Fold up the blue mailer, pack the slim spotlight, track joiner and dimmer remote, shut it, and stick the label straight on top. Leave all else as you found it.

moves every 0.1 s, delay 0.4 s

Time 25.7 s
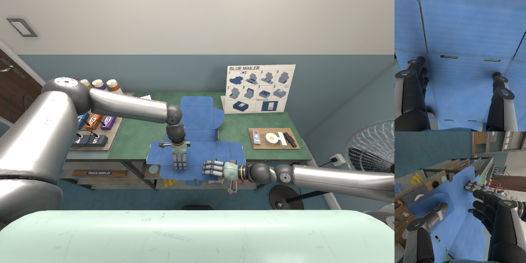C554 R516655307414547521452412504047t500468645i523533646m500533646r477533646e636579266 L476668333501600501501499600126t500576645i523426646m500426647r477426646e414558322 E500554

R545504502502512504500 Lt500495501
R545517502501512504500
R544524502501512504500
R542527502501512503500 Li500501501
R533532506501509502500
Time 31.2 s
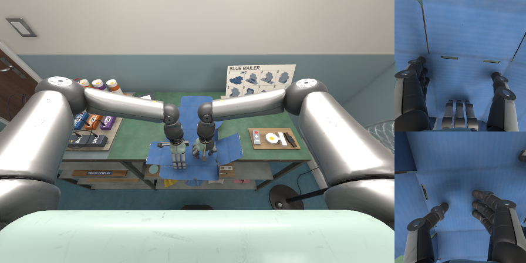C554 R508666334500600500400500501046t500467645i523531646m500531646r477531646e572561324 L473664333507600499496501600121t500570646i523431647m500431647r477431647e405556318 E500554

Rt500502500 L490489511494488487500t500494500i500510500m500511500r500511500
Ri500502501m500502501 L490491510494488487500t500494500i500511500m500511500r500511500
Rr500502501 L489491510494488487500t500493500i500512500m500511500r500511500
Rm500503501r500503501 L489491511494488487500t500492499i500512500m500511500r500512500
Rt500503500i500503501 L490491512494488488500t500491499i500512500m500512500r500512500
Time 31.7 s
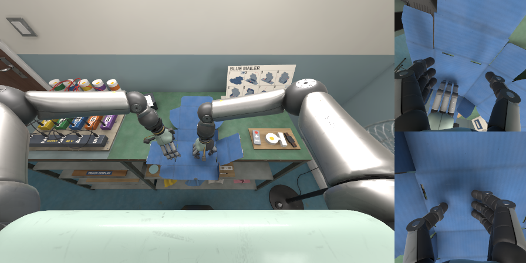C554 R509666335500600500400500501046t500466645i523530646m500530646r477530646e573561325 L465653339536593496475513596092t500558645i523448647m500449647r477449647e384555305 E500554

L490491512494488488500t500490500i500510500m500510500r500510500
L490492512494488487500t500490500i500505500m500505500r500505500e488503485
Rm500504501 L490493512494488487500t500490500i500504500m500504500r500503500e489506485
Rt500503500i500503501r500504501 L490494512494488488500t500490500i500502500e491507486
L491495513494488488500t500499500i500501500m500501500
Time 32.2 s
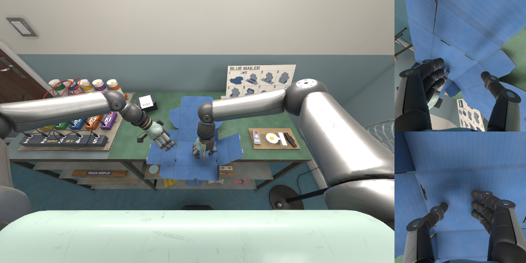C554 R509666335500600500400500501046t500466645i523530646m500530646r477530646e573561325 L460647346557582497459531586065t500548645i523464647m500464647r477465647e374558295 E500554

Rr500504501 L492496513494489487500t500490499i500506499m500507499r500507499
Ri500504502m500504502r500504502 L493498514492489487500t500498500i500501500m500501500r500501500
Rt500504501 L494500515491490488500t500496500
Rt500503500i500504501 L495501516491491488500
Rm500505501r500505501 L495503516490491488500m500498500
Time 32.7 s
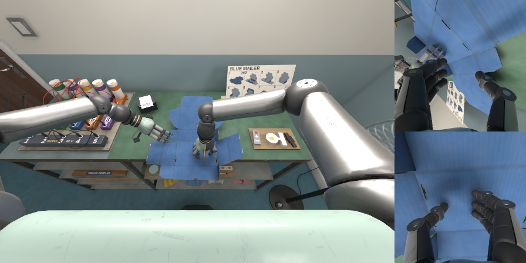C554 R509666335500600500400500501046t500467645i523530646m500530646r477530646e573561325 L454645353575566503452552571050t500537645i523469646m500469646r477469646e369562288 E500554

Rm500505501r500505501 L495504517490491487500i500499500
L495504517490491488500
Rm500505501r500505501 L496505517490491488500
L496505518490490487500
Rt500501500m500506501r500506501 L496506517490490488500
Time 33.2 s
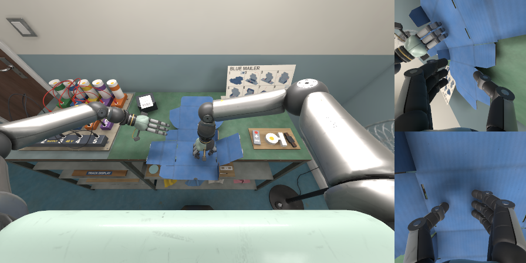C554 R509666335500600500400500501044t500468645i523531647m500530647r477530647e573561325 L452645361587550506455572553050t500535645i523468647m500467647r477468647e371569289 E500554

L496506517490491488500
L496505517490491488500
L498508516493492490500
L500512513496495494500
L502514512498496496500
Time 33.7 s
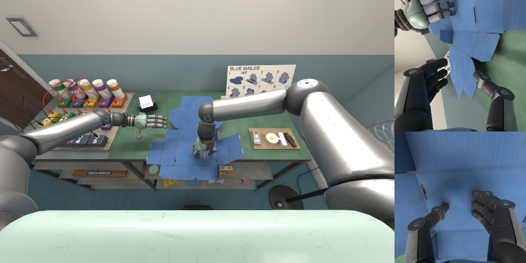C554 R509666335500600500400500501044t500468645i523531647m500530647r477530647e573561325 L449648371594531514466589530050t500535645i523467647m500467647r477468647e377581290 E500554

Rt500500499r500506501 L503514512498497497500
Rt500499500 L503510508
Ri500504500m500506500 L502503503500499500500
Rr500507501
Rm500507500
